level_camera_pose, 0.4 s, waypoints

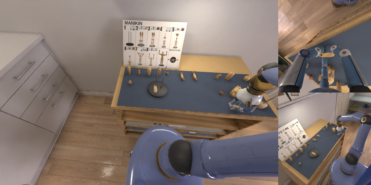R 530 533 267, 17 98 -8, -41 14 90, 16, tips 0 -10 146, 10 6 146, -23 13 147. Base. Camera 583, 0 82 57, 100 0 0
R632633317517598492459514590016t500500500i500500500m500500500 B500500500

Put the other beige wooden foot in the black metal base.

R615621324514599497426513566001t500501499i498501499m504497498
